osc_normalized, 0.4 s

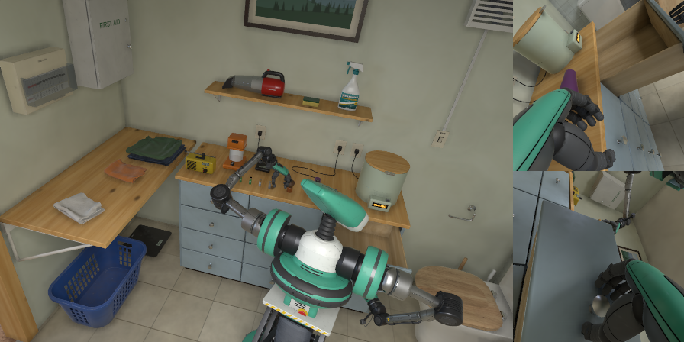R 368 -184 738, 97 25 -5, -19 84 50, 52, tips 14 16 125, 21 85 126, 4 80 125, -13 78 122, -27 81 110. L 484 350 1005, 1 0 -100, -52 86 0, 44, tips 15 -18 125, 21 -76 125, 4 -76 125, -12 -77 121, -28 -78 109. Base. Camera -970 -147 2011, 78 35 -52, 46 -88 10

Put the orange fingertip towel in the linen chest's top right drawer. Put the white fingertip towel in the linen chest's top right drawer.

[-0.123, -0.025, 0.009, 0.000, 0.000, 0.000, -0.09, 0.006, -0.007, 0.001, 0.000, -0.024, 0.000, 0.000, -0.021, -0.002, 0.000, 0.007, 0.000, 0.000, 0.000, 0.000, 0.000, 0.000, 0.000, 0.000, 0.000, 0.000, 0.10, 0.000, 0.000, 0.000, 0.000, 0.000, 0.000, 0.000, 0.000, 0.000, 0.000, 0.000, 0.000, 0.000, 0.000, 0.000, 0.000, 0.000, 0.000]
